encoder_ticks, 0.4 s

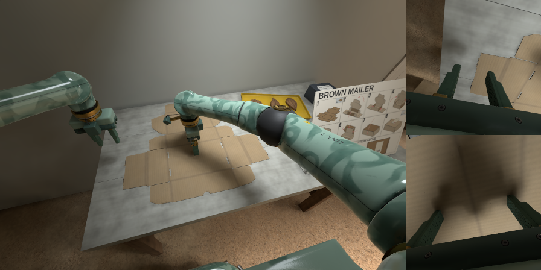R joints 77 7 -84 50 99 -98 -14, 588 -87 16, 0 -6 -100, 100 -2 0, 110. L joints 98 32 -102 74 120 -93 70, 581 212 118, 0 0 -100, -1 -100 0, 44. Torso joints 299. Base. Head -14 49. Camera 157 -20 552, 64 -16 -75, -24 -97 0
2929,2125,1091,2619,3174,936,1884,110,3159,2408,888,2895,3416,989,2842,44,299,0,0,2048,1887,2601

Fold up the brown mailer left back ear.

2928,2060,1093,2553,3160,948,1880,110,3159,2407,888,2893,3416,988,2841,44,299,0,0,2048,1887,2601
